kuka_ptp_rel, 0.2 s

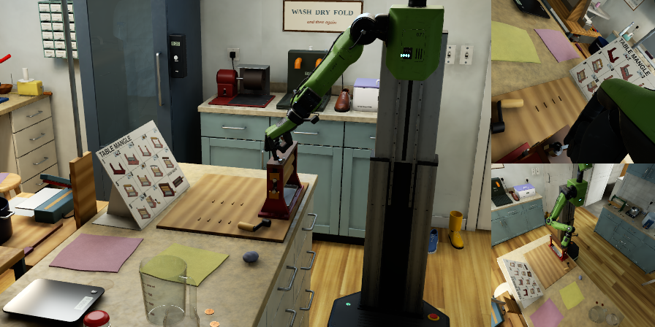R joints -4 38 118 -103 66, 398 -411 229, -9 -7 -99, 47 -88 2, 0, tips 21 44 80, 17 49 125, 6 44 75, -10 41 66. Torso joints 943. Base. Camera 2254 31 889, -90 -27 -34, -28 96 -1

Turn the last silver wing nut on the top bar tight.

PTP_REL {A1 -1.46, A2 -0.70, A3 2.49, A4 -0.72, A5 0.04}
SET_index({index_x -0.9, index_y 3.0, index_z 1.2})
